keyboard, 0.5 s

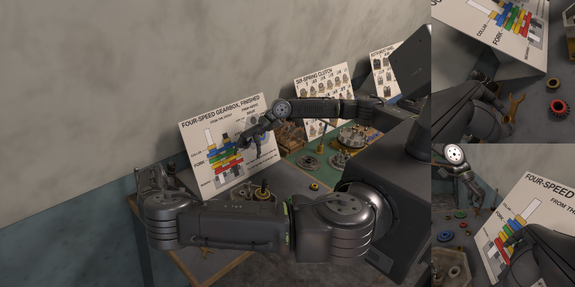R 133 673 906, -8 91 -42, -98 0 19, 48, tips 13 -2 105, 13 81 105, 6 36 62, -9 34 55, -18 33 50. L -136 761 760, -1 100 0, -10 0 -99, 5, tips 13 -27 104, 13 -53 105, 6 -37 54, -8 -34 49, -18 -34 45. Base. Camera 825, 2 57 82, 100 -3 0

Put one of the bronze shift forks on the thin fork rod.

L> d78 r45 w13 e20 x5 middle 0 -1 0 ring -1 -1 -1 little 0 -1 -1
